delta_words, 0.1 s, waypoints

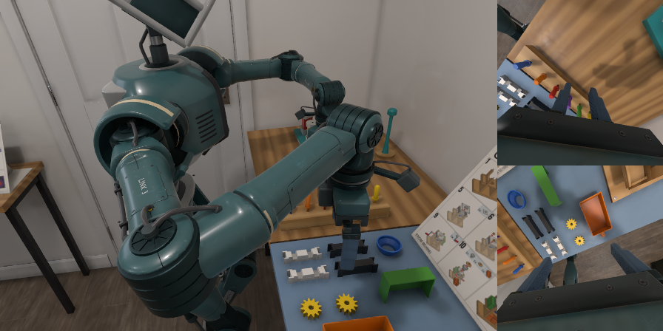R 135 415 410, 0 100 0, -11 0 -99, 110. L 187 506 803, -1 100 1, 77 0 63, 33. Base. Camera 660, -4 53 85, 100 7 0

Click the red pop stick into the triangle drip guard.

R right 0 tipaway 0 L left 3 down 5 near 66 ccw 5 tipright 1 B500500500
